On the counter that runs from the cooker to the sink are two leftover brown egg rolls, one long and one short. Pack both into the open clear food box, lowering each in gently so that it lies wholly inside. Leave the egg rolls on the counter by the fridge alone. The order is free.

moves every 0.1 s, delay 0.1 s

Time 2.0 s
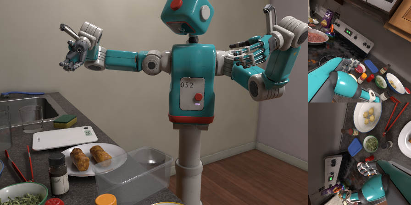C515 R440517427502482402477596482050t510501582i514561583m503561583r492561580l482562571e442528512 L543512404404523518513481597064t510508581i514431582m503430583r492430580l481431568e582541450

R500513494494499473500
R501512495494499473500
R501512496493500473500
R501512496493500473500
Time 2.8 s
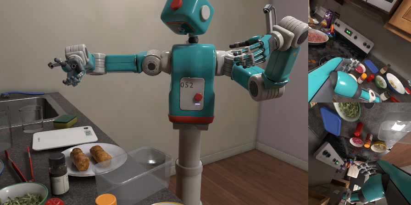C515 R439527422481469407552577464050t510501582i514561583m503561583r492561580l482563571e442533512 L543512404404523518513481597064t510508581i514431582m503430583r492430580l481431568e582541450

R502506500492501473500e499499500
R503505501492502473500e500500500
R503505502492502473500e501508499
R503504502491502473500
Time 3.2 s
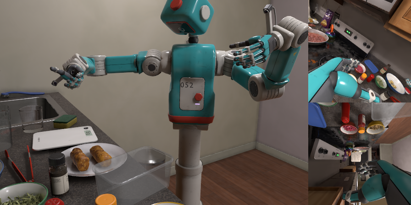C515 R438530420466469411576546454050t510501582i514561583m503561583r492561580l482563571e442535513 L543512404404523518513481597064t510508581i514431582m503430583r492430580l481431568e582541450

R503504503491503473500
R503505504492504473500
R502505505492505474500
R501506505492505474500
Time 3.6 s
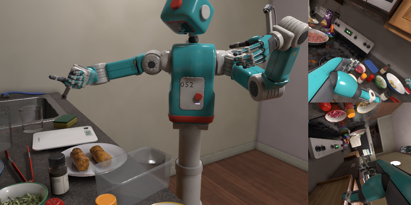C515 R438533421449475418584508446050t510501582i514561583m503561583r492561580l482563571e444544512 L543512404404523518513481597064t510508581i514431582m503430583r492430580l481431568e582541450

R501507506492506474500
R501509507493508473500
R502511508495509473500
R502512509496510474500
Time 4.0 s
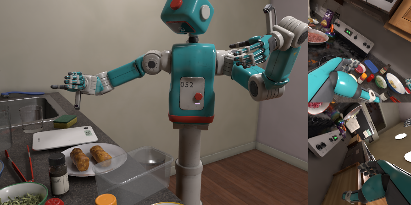C515 R437537423433491426573471438050t510501582i514561583m503561583r492561580l482563571e447553513 L543512404404523518513481597064t510508581i514431582m503430583r492430580l481431568e582541450

R501515511496511475500
R501518512497512475500
R501519514498513476500
R500521515500514476500
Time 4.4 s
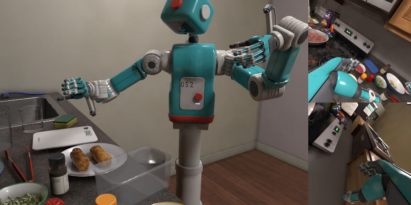C515 R437545427422515439545446429050t510501582i514561583m503561583r492561580l482563571e452562514 L543512404404523518513481597064t510508581i514431582m503430583r492430580l481431568e582541450

R500523517500515476500
R500525518501516477500
R500526520501517478500
R501526521501518479500
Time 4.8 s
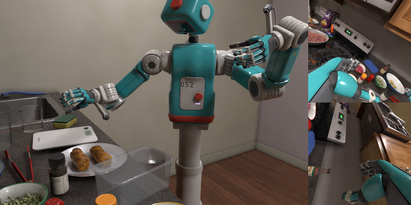C515 R436557435420543458507437423050t510501582i514561583m503561583r492561580l482563571e459570515 L543512404404523518513481597064t510508581i514431582m503430583r492430580l481431568e582541450

R501527521501519480500
R501527522501519480500
R502528522501519480500
R504529522501520480500
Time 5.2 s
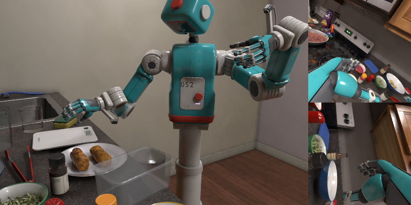C515 R437569444428566480467442425050t510501582i514561583m503561583r492561580l482563571e468577515 L543512404404523518513481597064t510508581i514431582m503430583r492430580l481431568e582541450

R505529522501521481500e520512494
R507528521501521482500
R509528520502520483500
R510525517502517485500
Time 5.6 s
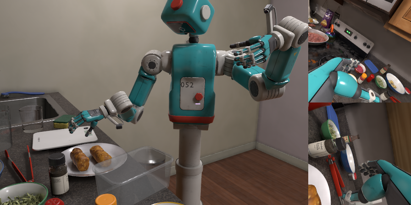C515 R440582453446584501433457440050t510501582i514561583m503561583r492561580l482563571e478582513 L543512404404523518513481597064t510508581i514431582m503430583r492430580l481431568e582541450

R509519514501514488500
R507513510501510492500
R505508507500506495500
hold
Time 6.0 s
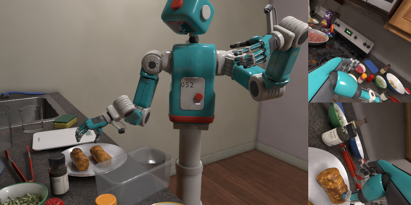C515 R443589457458590509419468451050t510501582i514561583m503561583r492561580l482563571e483584512 L543512404404523518513481597064t510508581i514431582m503430583r492430580l481431568e582541450

hold
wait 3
R500499502
hold
hold
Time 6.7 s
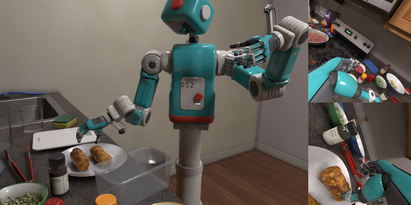C515 R443589458458590509419468451050t510501582i514561583m503561583r492561580l482563571e483584513 L543512404404523518513481597064t510508581i514431582m503430583r492430580l481431568e582541450

R498505503
R495512503
R490523505501501500500
R486531506
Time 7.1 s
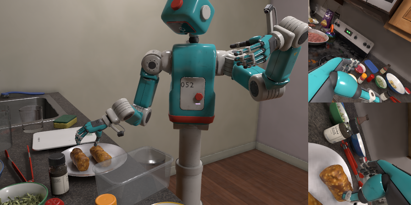C515 R441594459458590510419468451050t510501582i514561583m503561583r492561580l482563571e483584515 L543512404404523518513481597064t510508581i514431582m503430583r492430580l481431568e582541450

R485533506
R487530505
R490522504
R494513503
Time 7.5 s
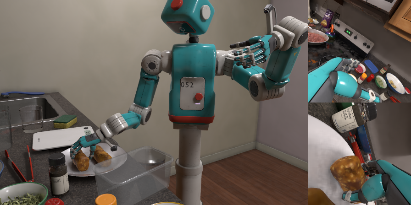C515 R435607460458590511419468452050t510501582i514561583m503561583r492561580l482563571e483583517 L543512404404523518513481597064t510508581i514431582m503430583r492430580l481431568e582541450

R498506502
hold
hold
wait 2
Rt500509500i500490500m500495500r500495500l500490501
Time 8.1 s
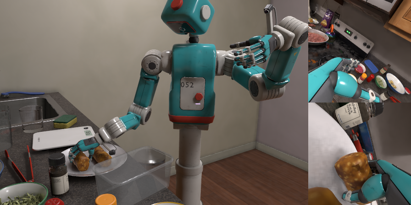C515 R434609461458590511418468452050t510501582i514561583m503561583r492561580l482563571e483583517 L543512404404523518513481597064t510508581i514431582m503430583r492430580l481431568e582541450

hold
Rm500495500r500495500l500493501
Rt500502500m500495500r500495500l500498500
Rt500502500m500495500r500495500
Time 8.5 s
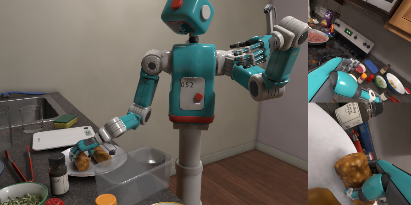C515 R434609461458590511419468452036t510508583i514552583m503555583r492555580l482554572e483583517 L543512404404523518513481597064t510508581i514431582m503430583r492430580l481431568e582541450

Ri500498500m500499500r500493500l500495500
Ri500497500r500494500l500495500
Rt500503500r500495500l500495500
hold
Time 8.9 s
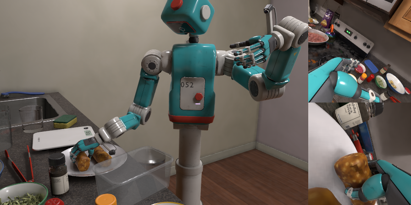C515 R434609461458590511419468452034t510508583i514551583m503554583r492549580l481550572e483583517 L543512404404523518513481597064t510508581i514431582m503430583r492430580l481431568e582541450

Rt500503499
Rm500499500
Rt500504499i500498499r500497500l501497500
Rm500498500
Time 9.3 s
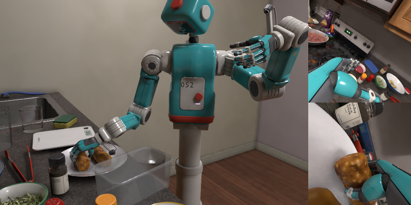C515 R434609461458590511419468452033t511509582i514550583m503553583r492548581l481549572e483583517 L543512404404523518513481597064t510508581i514431582m503430583r492430580l481431568e582541450

Ri500498500
Ri500498500l500498500
R501495501
R501490500r500498500l500498500
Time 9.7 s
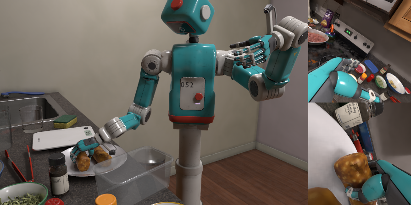C515 R434608461458590511418468452031t511509582i514549583m503552583r492547581l481548572e483583517 L543512404404523518513481597064t510508581i514431582m503430583r492430580l481431568e582541450

R502479498500499500500e493498497
R505468496500497500500t499503500e491498495
R511462490500492500500e491498492
R517460483500487500500e490497487
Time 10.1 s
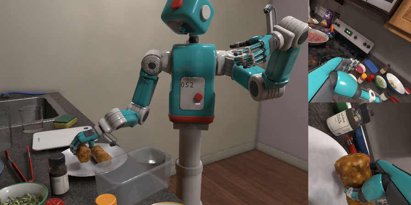C515 R437597458458590508421468447032t511509582i514549583m503552583r491546581l481547572e480583516 L543512404404523518513481597064t510508581i514431582m503430583r492430580l481431568e582541450

R523463477501484500500t499504500
R527470472501484500500t499505500
R530477468500483500500
R532483466500483500500
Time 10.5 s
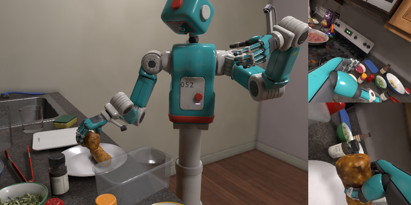C515 R447584446457590499436469430031t511509582i514549583m503552583r491546581l481547572e477581507 L543512404404523518513481597064t510508581i514431582m503430583r492430580l481431568e582541450

R533488465500483500500t499504500
R534492465501483500500t499503500
R534495464501483500500
R533498464500483500500r500498499l500498500
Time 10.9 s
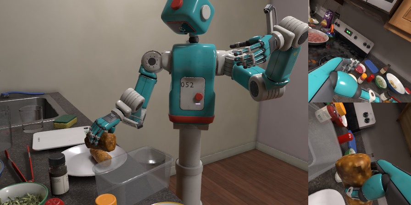C515 R461580430458590490455470416032t511509583i514549583m503552583r491546581l481547572e480580495 L543512404404523518513481597064t510508581i514431582m503430583r492430580l481431568e582541450

R531500466500484500500
R529502470500485499500
R522502478500488499500
R514501486500492500500
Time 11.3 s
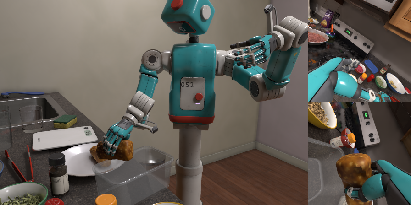C515 R473581416462591482474471408032t511509583i514548583m503552583r491546580l481546572e483578487 L543512404404523518513481597064t510508581i514431582m503430583r492430580l481431568e582541450

R507501494
hold
hold
R500499502
hold
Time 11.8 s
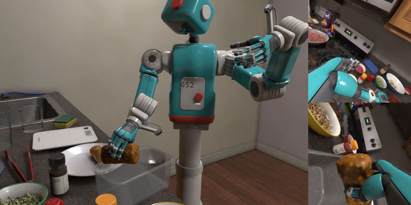C515 R475581414462591481477471407032t511509583i514548583m503552583r491546580l481546572e484577486 L543512404404523518513481597064t510508581i514431582m503430583r492430580l481431568e582541450

hold
hold
hold
hold
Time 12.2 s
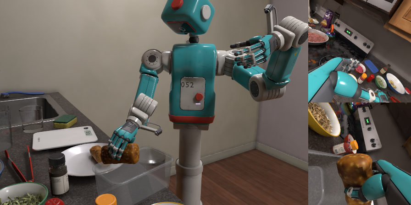C515 R475581414462591481477471407032t511509583i514548583m503552583r491546580l481546572e484577486 L543512404404523518513481597064t510508581i514431582m503430583r492430580l481431568e582541450

hold
hold
hold
hold
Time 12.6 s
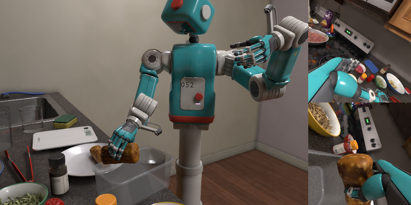C515 R475581414462591481477471407032t511509583i514548583m503552583r491546580l482546572e484577486 L543512404404523518513481597064t510508581i514431582m503430583r492430580l481431568e582541450

R498504501
R497510501500500501500
R497519501500501503500
R498527502500502504500
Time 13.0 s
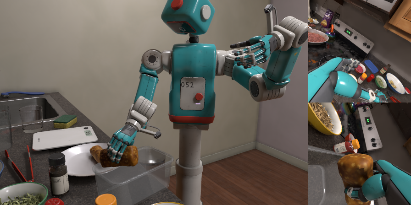C515 R474586414460590481477470407032t511509583i514548583m503552583r491546580l482546572e484578488 L543512404404523518513481597064t510508581i514431582m503430583r492430580l481431568e582541450

R500532502500502504500
R500533501500501504500
R500533501e500501502
R501531502e495499500
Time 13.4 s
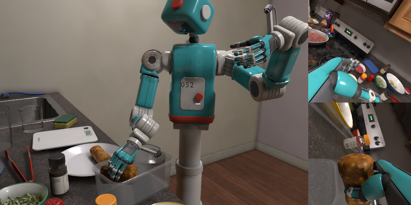C515 R474600414455588482477469408032t511509583i514548583m503552583r491546580l482546572e485580491 L543512404404523518513481597064t510508581i514431582m503430583r492430580l481431568e582541450

R500524502e496498498
R500516502
R500511502
R500508502
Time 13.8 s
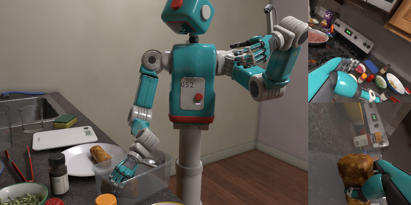C515 R474608414455588482477469408032t511509583i514548583m503552583r491546580l482546572e484580491 L543512404404523518513481597064t510508581i514431582m503430583r492430580l481431568e582541450

hold
hold
hold
hold
hold
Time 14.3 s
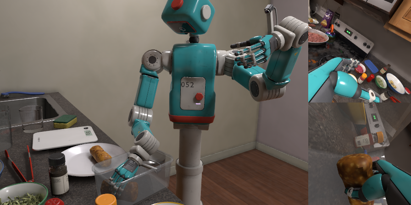C515 R474609414455588482477469408032t510509583i514548583m503552583r491546580l482546572e485580491 L543512404404523518513481597064t510508581i514431582m503430583r492430580l481431568e582541450

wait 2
Rt500502500i500500501r501499500l500501500
R500501502t500498500i500505501m500504500r501505501l500506501
Rt500493500i500510500m500508500r500512500l500511500
Rt500492499i500512499m500510500r500513500l499515498
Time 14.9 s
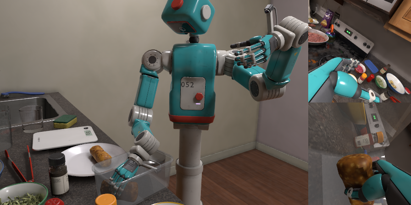C515 R474609414455588481477469408038t510506583i514553584m503555583r492552581l482552573e485580491 L544512404404523518513481597064t510508581i514431582m503430583r492430580l481431568e582541450

Rt500492499i500510499r500512499l500513497
Ri500505500r500506499l500507498
Rt501494500
Rt501494500
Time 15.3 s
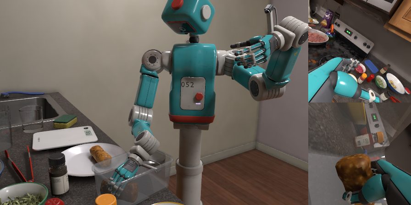C515 R474609414455588482477469408052t509501582i514563583m503562583r491563580l482564570e485580490 L543512404404523518513481597064t510508581i514431582m503430583r492430580l481431568e582541450

hold
Rt502494499
Rt503494499
hold
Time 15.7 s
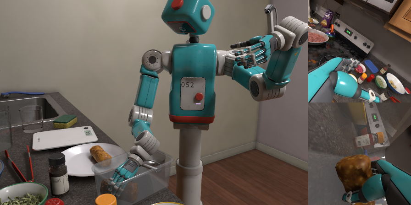C515 R474609414455588482477469408053t508500582i514562583m503562583r491563580l482564570e485580491 L543512404404523518513481597064t510508581i514431582m503430583r492430580l481431568e582541450

Rt504495499
hold
Rt505495499
hold
Rt505496500
R499498502
R500493503t505496500
R501482505
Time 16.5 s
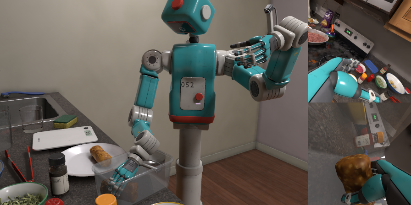C515 R474609414456588482477470408056t511497582i514562583m503562583r491563580l482564570e484580491 L543512404404523518513481597064t510508581i514431582m503430583r492430580l481431568e582541450

R501469508t499501500
R501459511499501500500t497503500
R499454515499502498500
R495459521499504494500t498502500
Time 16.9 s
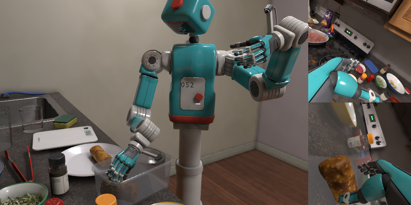C515 R474595417456588482476469408055t511497582i514562583m503562583r491563580l482564570e482580493 L543512404404523518513481597064t510508581i514431582m503430583r492430580l481431568e582541450

R489472528499508490500
R484486534498510486500
R481496537497511485500
R480501538497512484500
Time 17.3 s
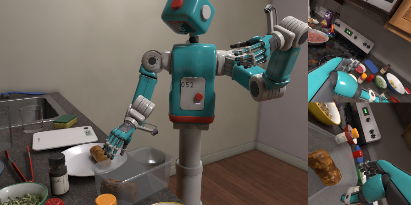C515 R469585429469594484461472412054t510498582i514562583m503562583r491563580l482564570e479581500 L543512404404523518513481597064t510508581i514431582m503430583r492430580l481431568e582541450

R480504538498512484500
R480504537498512484500e495501527
R480504537498512485500
R480504537498511485500
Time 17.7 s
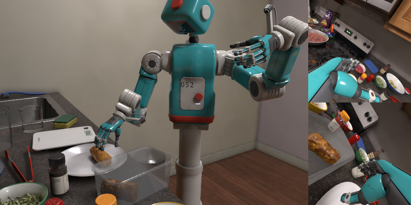C515 R461587445489598484441481422054t510498582i514562583m503562583r491563580l482564570e478582513 L543512404404523518513481597064t510508581i514431582m503430583r492430580l481431568e582541450

R480505537498511484500
R480505538497512484500
R480505538497512485500
R480504537498511485500
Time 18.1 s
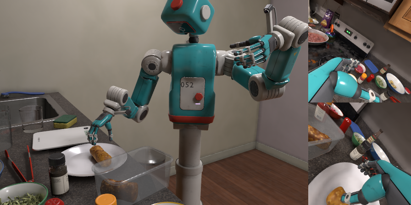C515 R453589460509598481425494434054t510498582i514562583m503562583r491563580l482564570e480581525 L543512404404523518513481597064t510508581i514431582m503430583r492430580l481431568e582541450

R481504536498511485500
R484504532498510487500
R489503523499507491500
R494501514499504495500
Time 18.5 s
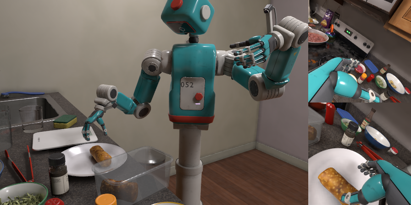C515 R446591474525594475416508446054t510498582i514562583m503562583r491563580l482564570e482580531 L543512404404523518513481597064t510508581i514431582m503430583r492430580l481431568e582541450

hold
hold
R501499501500500500500
hold
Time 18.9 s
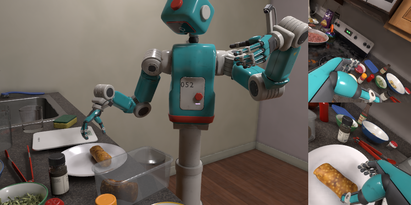C515 R445591476527593474415510448054t510498582i514562583m503562583r491563580l482564570e482579531 L543512404404523518513481597064t510508581i514431582m503430583r492430580l481431568e582541450

hold
R502505499
R504512496
R508521492501500499500e505501501
R511529490e502498506
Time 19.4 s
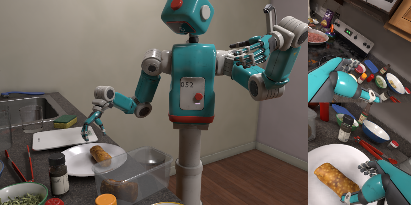C515 R446594474528593474415511448054t510498582i514562583m503562583r491563580l482564570e484580531 L543512404404523518513481597064t510508581i514431582m503430583r492430580l481431568e582541450

R511531491e500497508
R509528494e498497506
R507521496e499499502
R505513498
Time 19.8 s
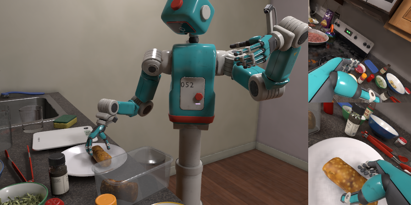C515 R450607470528593475416512448054t510498582i514562583m503562583r491563580l482564570e484579534 L543512404404523518513481597064t510508581i514431582m503430583r492430580l481431568e582541450

R503506499
hold
hold
hold
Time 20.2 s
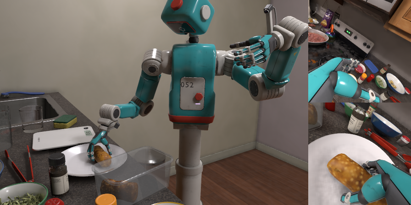C515 R451609470528593475416511448054t510498582i514562583m503562583r491563580l482564570e484579534 L543512404404523518513481597064t510508581i514431582m503430583r492430580l481431568e582541450

R500499501t500506500i500490500m500490500r500494500l500491502
R500498501
Rt500506500m500495500r500494500
Rt500506500m500497500r500495500l500497500
Rt500505500r500496500
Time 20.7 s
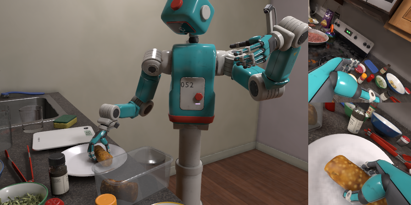C515 R451609469528593475416512448039t510505582i514554583m503554583r491556580l482555572e484579534 L543512404404523518513481597064t510508581i514431582m503430583r492430580l481431568e582541450

Rt500503500i500498499r500491500l500494500
Rt500503500i500497499l500494500
Rm500498499r500494500
Ri500497500l500497500
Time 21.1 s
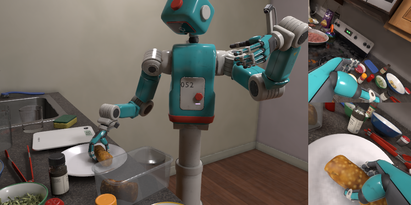C515 R451609470528593475416512448036t510506582i514552582m503552583r491548580l482549572e484579534 L543512404404523518513481597064t510508581i514431582m503430583r492430580l481431568e582541450

Rm500499500r500498500
Rt500503500
Rm500499500r500498500
Rt500504500
hold
Ri500498500
Rl500499500
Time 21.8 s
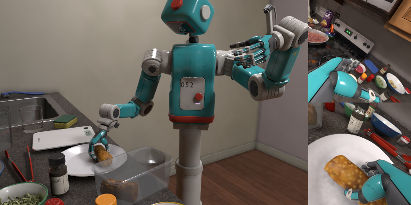C515 R451609470528593475416512448034t510507582i514551583m503550582r491546580l481548572e484579534 L543512404404523518513481597064t510508581i514431582m503430583r492430580l481431568e582541450

hold
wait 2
R501494501l501499500
R501488501
R502478500500498500500
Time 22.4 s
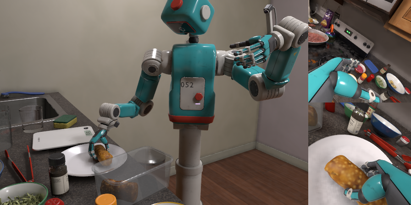C515 R451607469528593475416511448034t510507582i514551583m503550582r491546580l482547572e484579534 L543512404404523518513481597064t510508581i514431582m503430583r492430580l481431568e582541450

R504468499500496500500
R506465496500490500500
R508467493501485499500
R510470490501482499500
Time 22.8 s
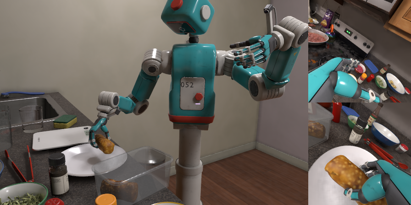C515 R453593467532593480423512437034t510507582i514551583m503550582r491546580l482547572e476577533 L543512404404523518513481597064t510508581i514431582m503430583r492430580l481431568e582541450

R513473487501481500500
R517477484501481500500r500498500l500499500
R520481482501481499500
R521485480501482499500
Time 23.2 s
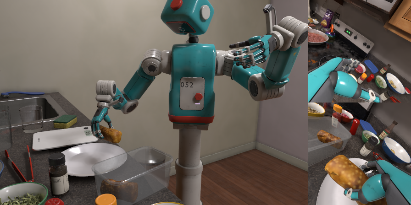C515 R459584461536593491444514418034t511507582i514551583m503550582r491546580l481547572e466574526 L543512404404523518513481597064t510508581i514431582m503430583r492430580l481431568e582541450

R523489479501482500500t499503500
R524492479501481500500
R524494478501481499500t499502500
R524496478501482499500t500503500
